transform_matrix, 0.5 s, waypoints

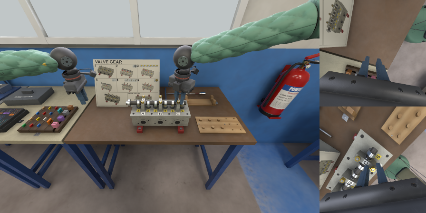R 643 -95 163, 0 0 -100, -64 -77 0, 21. L 657 389 152, 0 -1 -100, -100 -9 0, 21. Base. Head 0 39. Camera 147 3 532, 77 0 -64, 0 -100 0
right matrix: 0.766 -0.642 0.001 0.643 -0.642 -0.766 -0.002 -0.095 0.002 0.000 -1.000 0.163; gripper: 0.021
left matrix: 0.093 -0.996 -0.003 0.657 -0.996 -0.093 -0.006 0.389 0.005 0.003 -1.000 0.152; gripper: 0.021
base: 0.000 0.000 0.000
head: 0.000 0.682

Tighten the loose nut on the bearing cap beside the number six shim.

right matrix: 0.982 0.189 0.001 0.643 0.189 -0.982 -0.003 -0.091 0.001 0.003 -1.000 0.163
left matrix: 0.093 -0.996 -0.003 0.657 -0.996 -0.093 -0.005 0.389 0.005 0.003 -1.000 0.152
base: 0.000 0.000 0.001
head: -0.007 0.683
